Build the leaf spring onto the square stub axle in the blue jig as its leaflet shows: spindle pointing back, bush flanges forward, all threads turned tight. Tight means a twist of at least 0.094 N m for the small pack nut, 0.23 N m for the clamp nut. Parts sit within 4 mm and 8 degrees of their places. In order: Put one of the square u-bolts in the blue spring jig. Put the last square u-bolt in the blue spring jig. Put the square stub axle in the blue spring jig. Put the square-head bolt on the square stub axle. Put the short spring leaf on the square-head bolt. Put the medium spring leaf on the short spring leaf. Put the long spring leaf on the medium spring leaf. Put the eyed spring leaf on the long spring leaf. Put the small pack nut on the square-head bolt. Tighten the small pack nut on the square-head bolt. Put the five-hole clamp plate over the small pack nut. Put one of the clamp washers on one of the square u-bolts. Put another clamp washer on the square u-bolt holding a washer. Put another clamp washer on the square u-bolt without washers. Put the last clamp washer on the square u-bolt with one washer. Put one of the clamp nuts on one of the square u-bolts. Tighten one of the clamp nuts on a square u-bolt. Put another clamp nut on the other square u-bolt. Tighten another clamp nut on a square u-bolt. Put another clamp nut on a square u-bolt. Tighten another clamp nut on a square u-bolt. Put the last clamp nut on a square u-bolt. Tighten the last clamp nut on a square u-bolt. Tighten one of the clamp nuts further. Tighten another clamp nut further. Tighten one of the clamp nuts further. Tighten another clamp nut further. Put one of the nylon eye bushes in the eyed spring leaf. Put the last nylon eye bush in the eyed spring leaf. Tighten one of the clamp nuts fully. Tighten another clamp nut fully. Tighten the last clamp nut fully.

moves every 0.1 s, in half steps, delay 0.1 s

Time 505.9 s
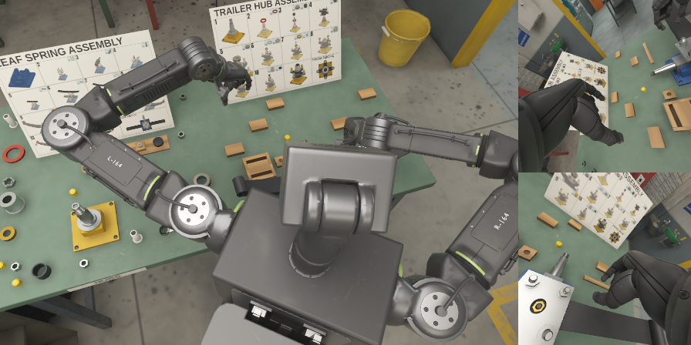C561 R566709389501600500496500600012t513522604i513557605m506537562r491534555l482533550e628641326 L491689412500600499426500433045t513500604i513421606m506463562r492466555l482467550e413657355

hold
hold
hold
hold
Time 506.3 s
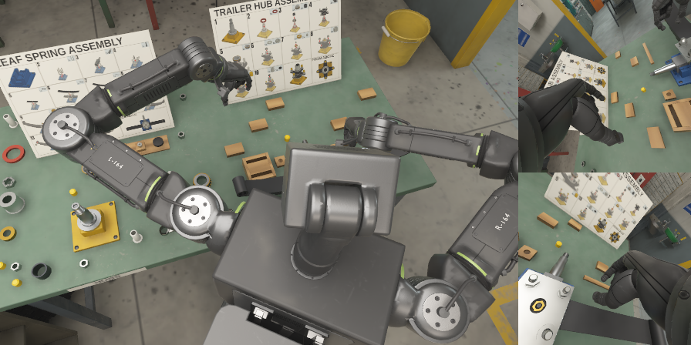C561 R566709389501600500496500600012t513522604i513557605m506537562r491534555l482533550e628641327 L491689412500600499426500433045t513500604i513421606m506463562r492466555l482467550e413657355

hold
hold
hold
R521494488 L490508512500492500500t500496500i500502500
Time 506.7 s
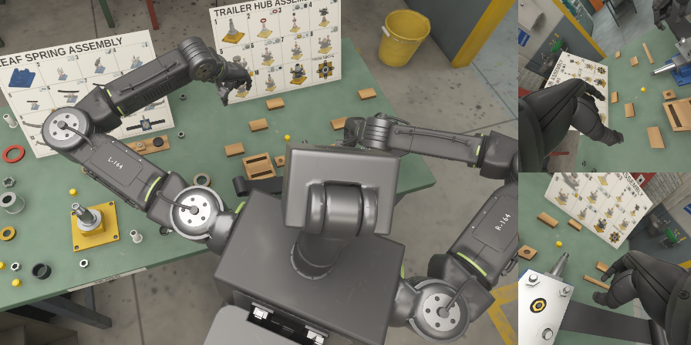C561 R566709389501600500496500600012t513522604i513557605m506537562r491534555l482533550e628641327 L491689412500600499426500433045t513500604i513421606m506463562r492466555l482467550e413657355

R544486474 L476520528501484503500t500491500i500508500
R574478458 L462536549501474503500t500488500i500511500
R594472448e567490408 L452546560501466504500t500489500i500511500
R608468442e568490389 L442554572503460505500t500490500i500511500
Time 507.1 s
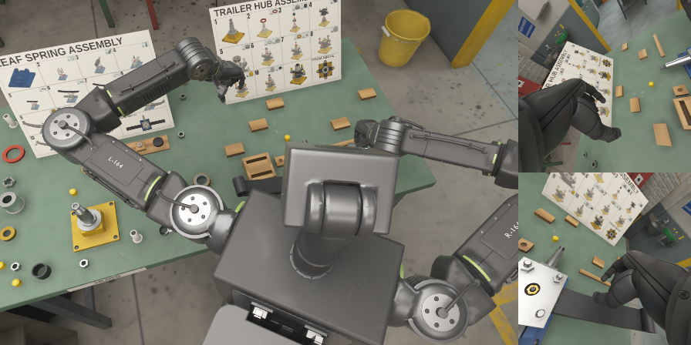C561 R572707386501600500496500600012t513522604i513557605m506537562r491534555l482533550e633640320 L487692416500600499432499427034t513493604i513428606m506463562r492466555l482467550e413658355

R614468437e563496379 L438556577503458505500t500495500i500504500
R617466436e558506369 L437558579503458505500t500501500
R617466436e548514368 L437558579503458505500t500502500i500503500
R616466438e540524366 L437558581505456506500t500497500i500504500
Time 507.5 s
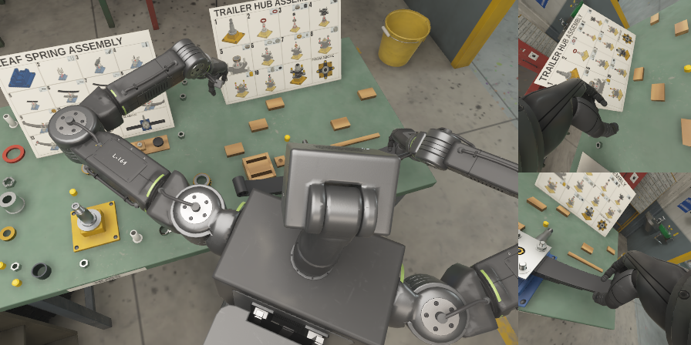C561 R594701374500600501496500600012t513522604i513557605m506537562r491534555l482533550e645640299 L476704432497600499454498411023t513486605i513436606m506463562r492466555l482467550e414659357

R616466438e528530371 L435558580505456506500
R617468436e519540374 L435558580505456506500t500495500
R616468438e509544383 L437558581503456505500t500499500i500503500
R609468440 L437558581502456507500t500499500i500501500
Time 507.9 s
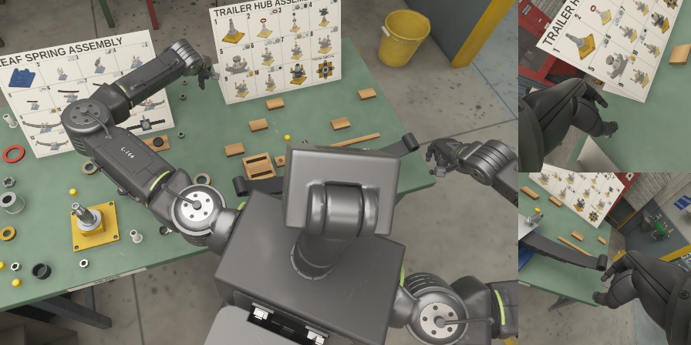C561 R615695363500600501496499600012t513522604i513557605m506537562r491534555l482533550e651645275 L464714446495600499479498402018t513482605i513440606m506463562r492466555l482467550e418660362

R598470447 L437558581502458507500t500499500
R581476456 L437558581504458508500
R561482467 L437558579505458506500
R536490480500500500500 L444558572505460506500
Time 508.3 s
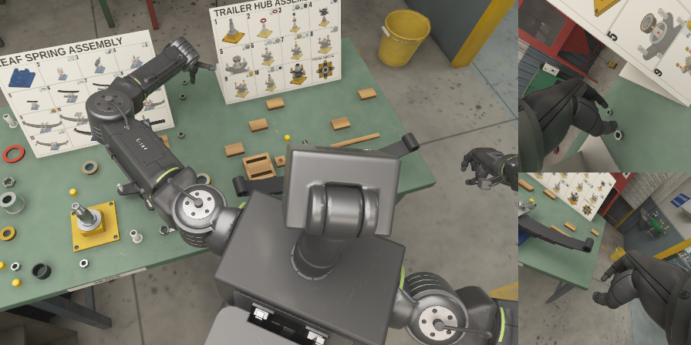C561 R631690354500600500496500600012t513522604i513557605m506537562r491534555l482533550e650653259 L453725461492600497505498400017t513481605i513441606m506463562r492466555l482467550e426662371

R516494490 L451556562505464506500
L463548545503474503500e565526541
L476536530503484503500
L487522515
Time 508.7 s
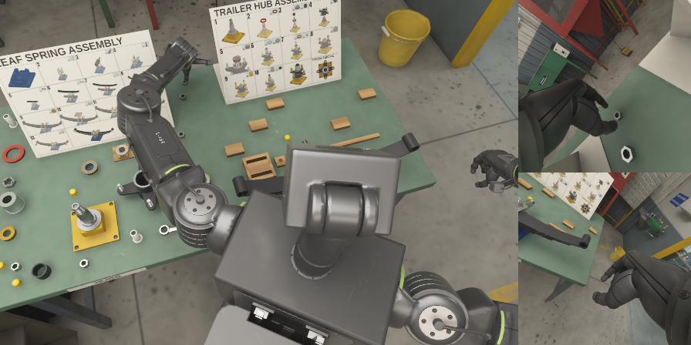C561 R634689353500600501496499600012t513522604i513557605m506537562r491534555l482533550e650655256 L445734472491599496525499403016t513481605i513441606m506463562r492466555l482467550e438668379

L494512505
L498506499502498501500
hold
hold
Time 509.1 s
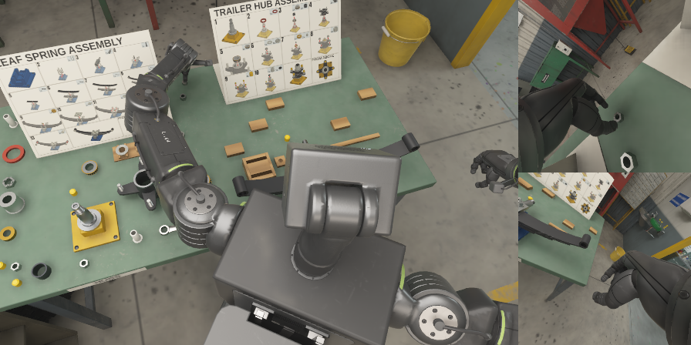C561 R634689353500600500496500600012t513522604i513557605m506537562r491534555l482533550e650655256 L444737473490599497527500404016t513481605i513441606m506463562r492466555l482467550e441669381

R501500498
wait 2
L499514497500498500500
L497528497
L497536497500496500500
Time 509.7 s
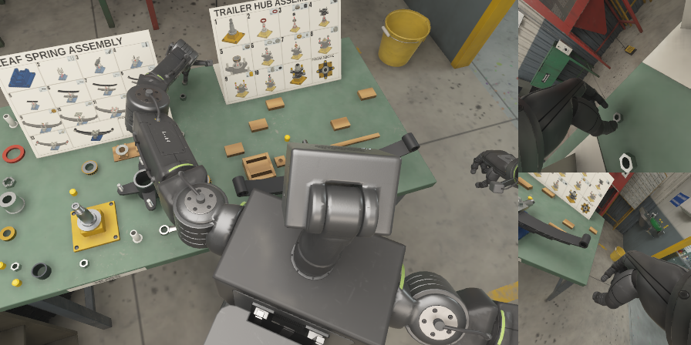C561 R634690353500600500496500600012t513522604i513557605m506537562r491534555l482533550e650655256 L444738473490599497527500404016t513481605i513441606m506463562r492466555l482467550e442670381

L497532497
L499520497
hold
hold
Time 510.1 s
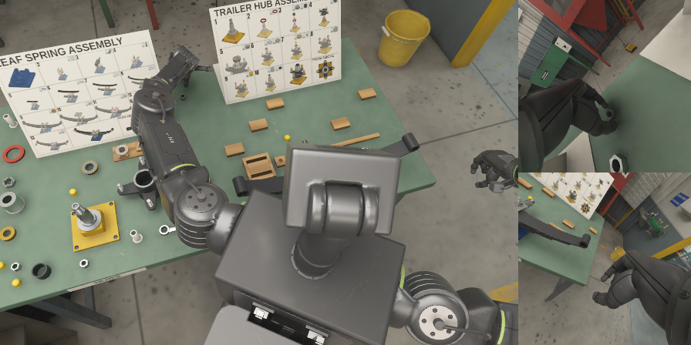C561 R634690353500600500496500600012t513522604i513557605m506537562r491534555l482533550e650655256 L443744473490599497529500404016t513481605i513441606m506463562r492466555l482467550e444673382

hold
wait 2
L498498499
hold
hold
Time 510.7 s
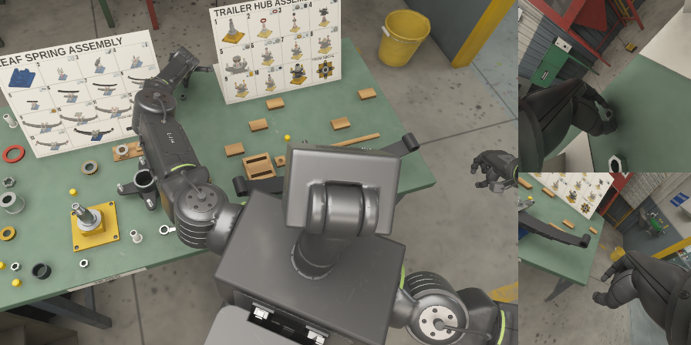C561 R634690353500600500496500600012t513522604i513557605m506537562r491534555l482533550e650655256 L443744473490599497529500404016t513481605i513441606m506463562r492466555l482467550e444673382

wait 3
L501500498
hold
L501502498t500497500i500504500
Lt500495500i500506500
L499500496i500506500
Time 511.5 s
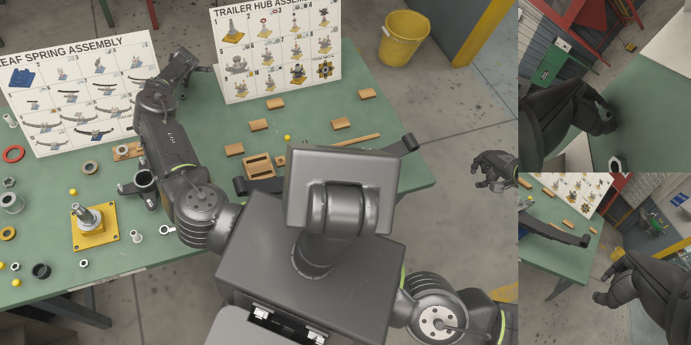C561 R634690353500600500496500600012t513522604i513557605m506537562r491534555l482533550e650655256 L443744473490599497529500404016t513481605i513441606m506463562r492466555l482467550e445674382

Lt499495500i500507500
Lt500496500i501507500
Lt500495500i501507500
Lt500499500i501505499
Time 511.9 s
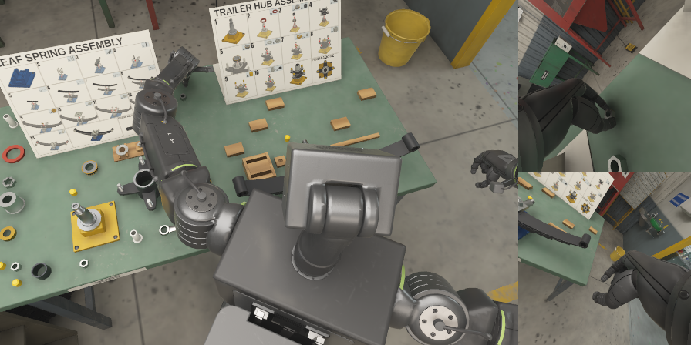C561 R634690353500600500496500600012t513522604i513557605m506537562r491534555l482533550e650655256 L443744473490599497529500404007t513475605i513447606m506463562r492466555l482467550e445674382

Lt500495498i501508497m500500499r500500499
Lt500494498i501509497m500500497r500500498l500500498
Lt501491498i501509498
Lm500500497r500500497
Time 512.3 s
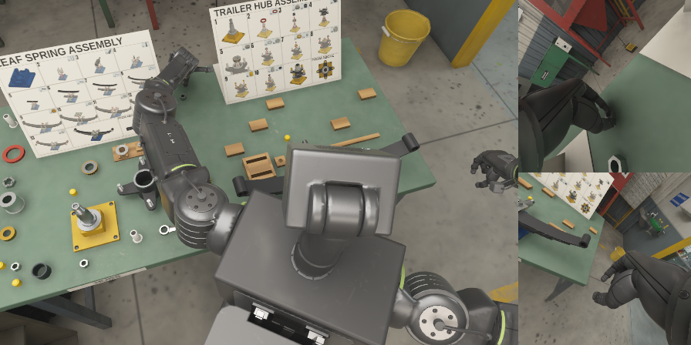C561 R634690353500600500496500600012t513522604i513557605m506537562r491534555l482533550e650655256 L443744473490599497529500404006t512475605i513450606m506463561r492466554l482467549e445674382

Lm500500497l500500498
Lr500500498
hold
Lm500500498r500499498l500499498
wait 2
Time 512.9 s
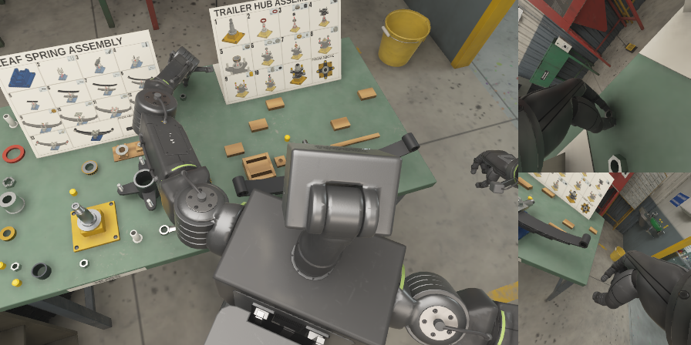C561 R634690353500600500496500600012t513522604i513557605m506537562r491534555l482533550e650655256 L443744473490599497529500404006t513475605i513450606m506463556r492466550l482466546e445674382

L499496497
L499490497
L499484497
L501478498
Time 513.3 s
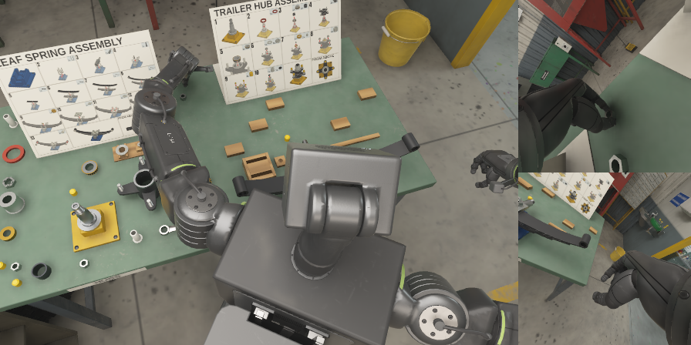C561 R634690353500600500496500600012t513522604i513557605m506537562r491534555l482533550e650655256 L443743473490599497529500404006t513475605i513450607m506463556r492466550l482466545e444673382

L501478498
L501482498
L499488497
L499492497
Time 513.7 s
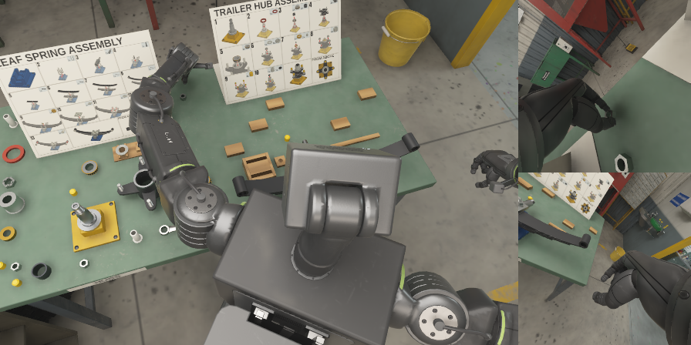C561 R634690353500600500496500600012t513522604i513557605m506537562r491534555l482533550e650655256 L443740473490599497529500404006t513475605i513450607m506463556r492466550l482466545e443672382

hold
L501496498
hold
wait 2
L504480487
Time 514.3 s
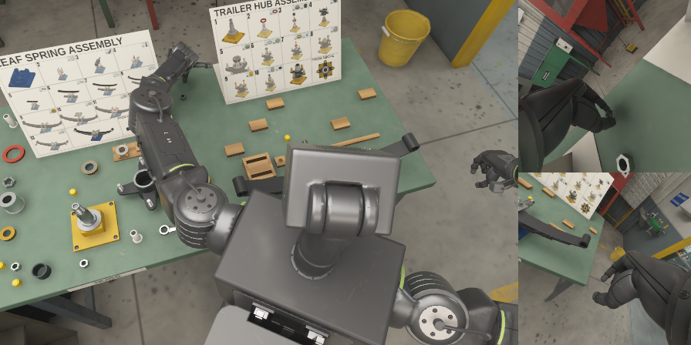C561 R634690353500600500496500600012t513522604i513557605m506537562r491534555l482533550e650655256 L443740473490599497529500404006t513475605i513450607m506463556r492466550l482466545e443671381

L512460470
L522444442
L534440418
L543444396
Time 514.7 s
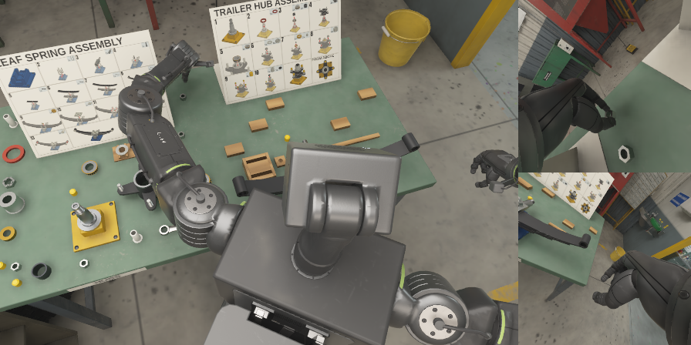C561 R634690353500600500496500600012t513522604i513557605m506537562r491534555l482533550e650655256 L444736471490599497529500404006t513475605i513450607m506463556r492466550l482466545e436667378

L553450387
L560456383
L569458388498504499500
L577460394498514499500
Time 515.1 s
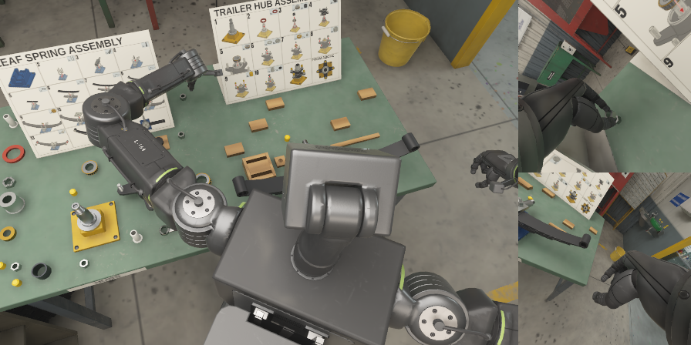C561 R634690353500600500496500600012t513522604i513557605m506537562r491534555l482533550e650655256 L453725451490599498529501404006t513475605i513450607m506463555r492466550l482466545e423663368

L588460402498524499500
L596460409498532499500e488488490
L604462415496534499500e501488504
L609462421496534499500e512488514
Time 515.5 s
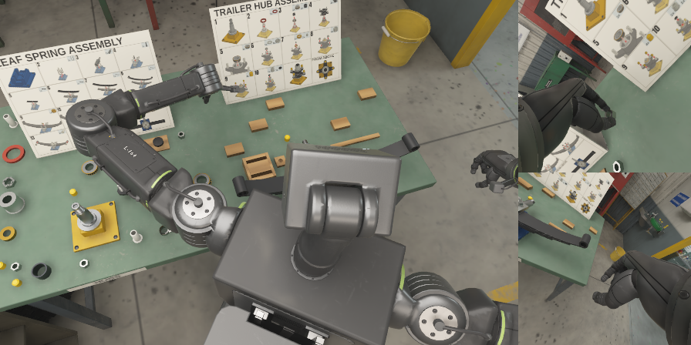C561 R634690353500600500496500600012t513522604i513557605m506537562r491534555l482533550e650655256 L468718433489599500517502402006t513475605i513450607m506463555r492466550l482466545e418661363

L610464424496534499500e520492523
L611462426499534497500e530488531
L611462426499536497500e537486537
L613464427499536497500e547472544
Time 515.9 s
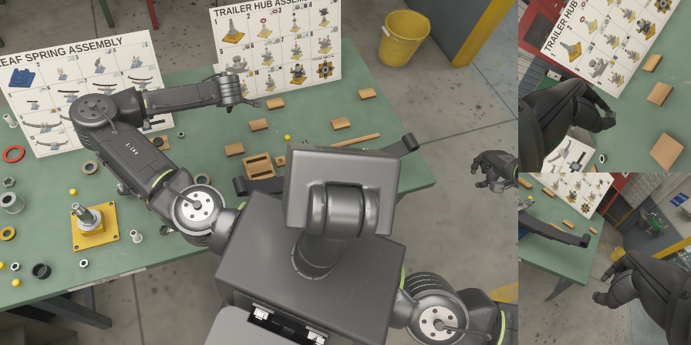C561 R634690353500600500496500600012t513522604i513557605m506537562r491534555l482533550e650655256 L487712420490599501497501400006t513475605i513450607m506463555r492466550l482466545e421659366

L613466427498536499500e556456549
L615470427500534500500e569436553
L615474427500534500500e582424551
L615478427498534499500e596414547
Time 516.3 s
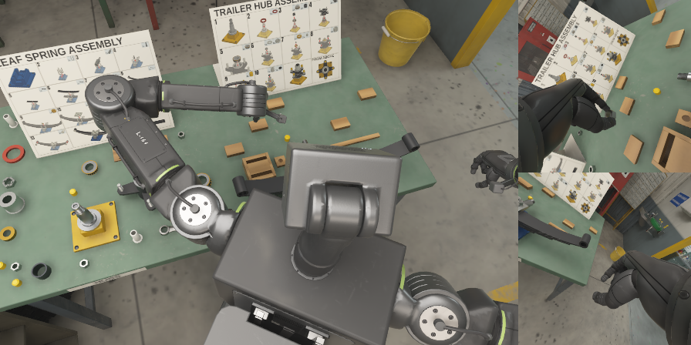C561 R634690353500600500496500600012t513522604i513557605m506537562r491534555l482533550e650655256 L507706407491599503476501403006t513475605i513450607m506463555r492466550l482466545e430653374

L615484429498534499500e607412540
R499498497 L617492430498534499500e616428537
L618498430499534497500e618456533
L620504433499534497500e618478531
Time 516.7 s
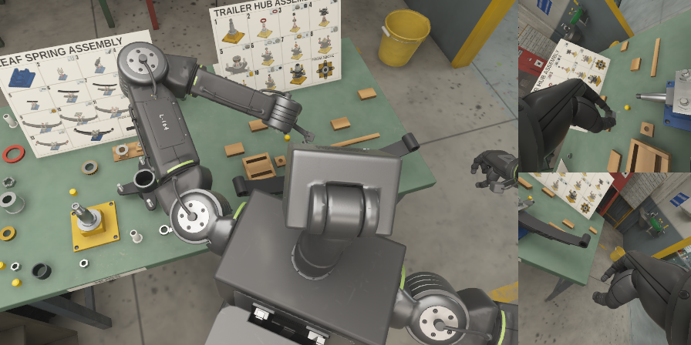C561 R635690353500600500496500600012t513522604i513557605m506537562r491534555l482533550e650655256 L528703395491599505457501410006t513475605i513450607m506463555r492466550l482466545e449638382

L620506433499534497500e620490525
L620508433501536498500e620498519
L618510432501534498500e618502512
L615510436499530497500e614508504
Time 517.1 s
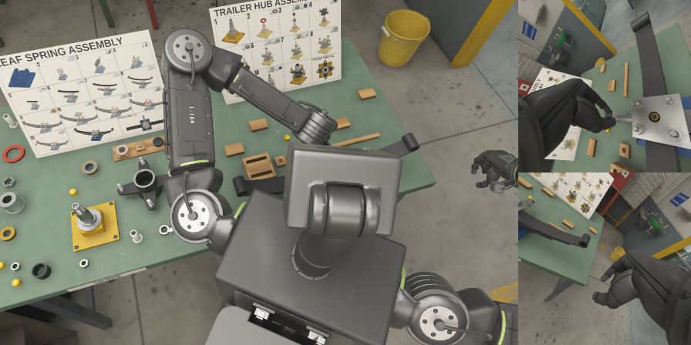C561 R635690353500600500496500600012t513522604i513557605m506537562r491534555l482533550e650655256 L549704384492599507439501421006t513475605i513450607m506463555r492466550l482466545e470635386

L607510439499526497500e608510498
L590506449e592508493
L570504459
L541502475
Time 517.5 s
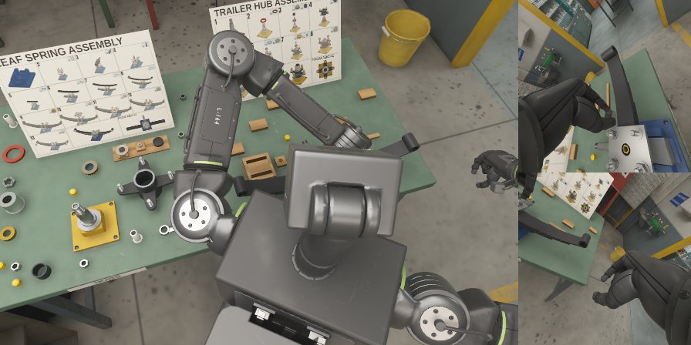C561 R635690353500600500496500600012t513522604i513557605m506537562r491534555l482533550e650655256 L568706374494599508427501431006t513475605i513450607m506463555r492466550l482466545e490636386

hold
hold
hold
hold
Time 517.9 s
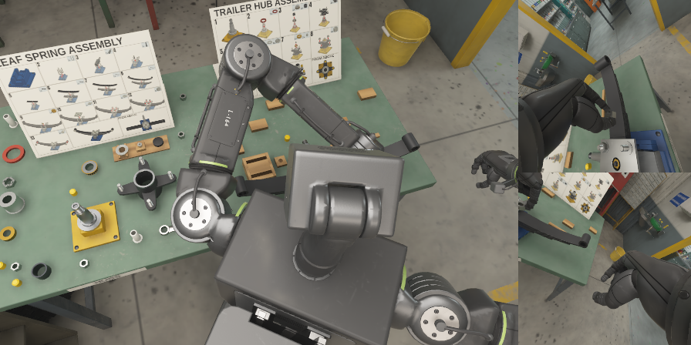C561 R635690353500600500496500600012t513522604i513557605m506537562r491534555l482533550e650655256 L574706371494600508427501432006t513475605i513450607m506463555r492466550l482466545e496636385

L499498497
hold
B500498503
B499493511
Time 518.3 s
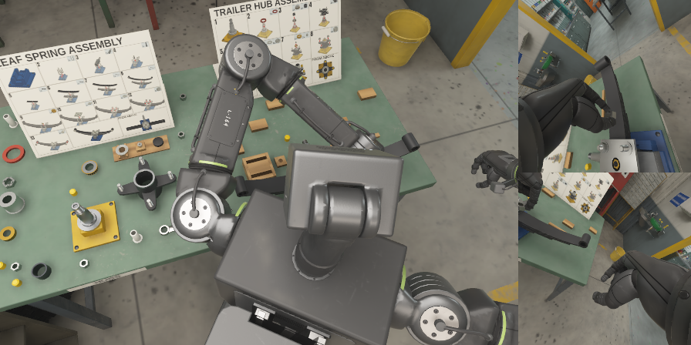C561 R635690353500600500496500600012t513522604i513557605m506537562r491534555l482533550e650655256 L574706370495600508427501432006t513475605i513450607m506463555r492466550l482466545e496636385

B497486523
B496478536
B496471547
B495465557
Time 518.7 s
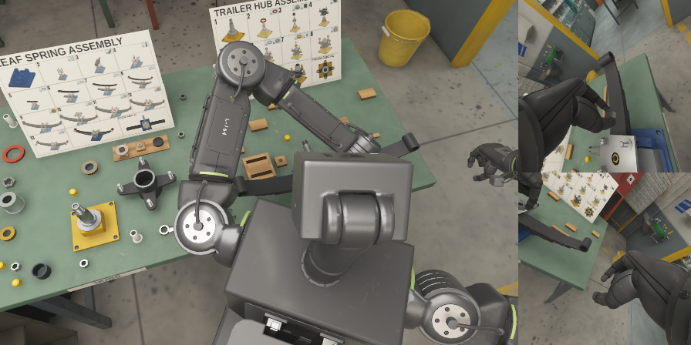C561 R634689358500600500487500599012t513522604i513557605m506537562r491534555l482533550e656655262 L572706371494600507433501426006t513475605i513450607m506463555r492466550l482466545e494636380

B495460565
B495456571
B494454575
B494453577
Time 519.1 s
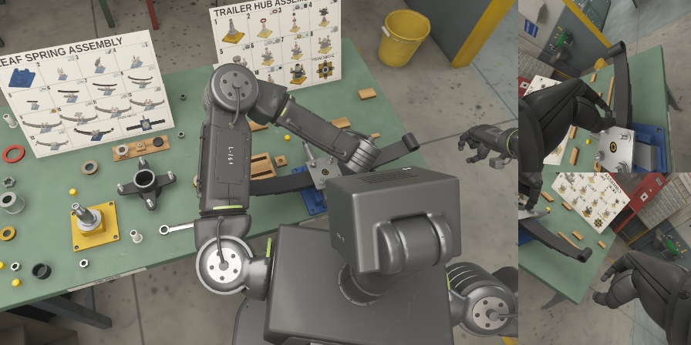C561 R632690371500600500468500595012t513522604i513557605m506537562r491534555l482533550e672655280 L568706371493600506449501414006t513475605i513450607m506463555r492466550l482466545e490636366

B495453576
B495454573
Lt502492498r499499500 B495457569
B495462563
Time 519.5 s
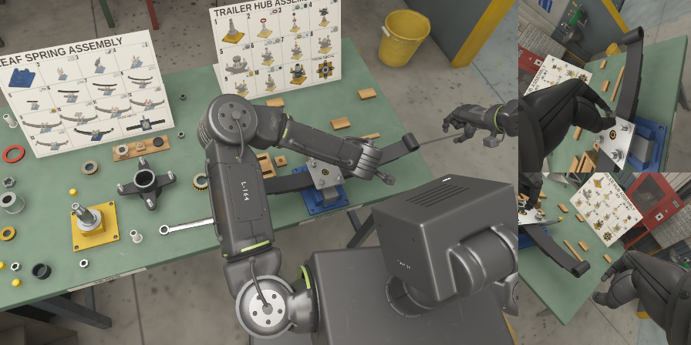C561 R626690385500600500447500585012t513522604i513557605m506537562r491534555l482533550e685655305 L564706371492600504469501405006t513475605i513450607m506463555r492466550l482466545e489636347

B495467554
B496473544
B497480533
B498487521
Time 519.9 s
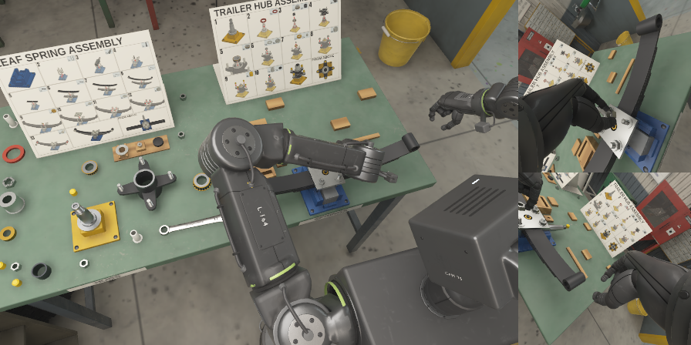C561 R620690393500600500435500576012t513522604i513557605m506537562r491534555l482533550e691655326 L562706370491600503484501401006t514475605i513450607m506463555r491465550l482466545e491636334

B499495509
hold
hold
hold
